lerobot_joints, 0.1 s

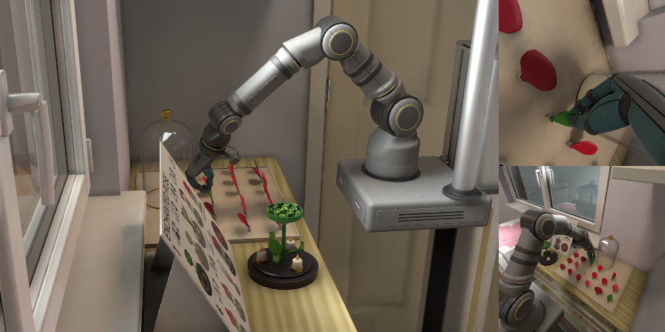R joints -11 36 -8 96 -28 32 17, 535 -22 63, -30 -38 -88, 95 0 -32, 0, tips 13 34 104, 18 44 105, 4 45 105. Torso joints 586. Base. Camera 626 1455 711, -13 -92 -37, -99 13 1
{"j1.pos": -11.4, "j2.pos": 36.0, "j3.pos": -8.2, "j4.pos": 96.5, "j5.pos": -28.0, "j6.pos": 32.5, "j7.pos": 16.7, "grip.pos": 0, "thumb_x.pos": 12.5, "thumb_y.pos": 34.0, "thumb_z.pos": 104.3, "index_x.pos": 17.6, "index_y.pos": 44.1, "index_z.pos": 105.3, "middle_x.pos": 3.7, "middle_y.pos": 44.9, "middle_z.pos": 105.2, "t1.pos": 586.5, "forward.pos": 0.0, "left.pos": 0.0, "turn_left.pos": 0.0}

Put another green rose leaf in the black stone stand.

{"j1.pos": -10.8, "j2.pos": 33.7, "j3.pos": -7.4, "j4.pos": 95.8, "j5.pos": -27.2, "j6.pos": 35.1, "j7.pos": 14.8, "grip.pos": 0, "thumb_x.pos": 14.5, "thumb_y.pos": 45.6, "thumb_z.pos": 99.4, "index_x.pos": 16.6, "index_y.pos": 36.1, "index_z.pos": 102.3, "middle_x.pos": 3.7, "middle_y.pos": 39.9, "middle_z.pos": 103.2, "t1.pos": 586.5, "forward.pos": -0.1, "left.pos": -0.1, "turn_left.pos": 0.0}
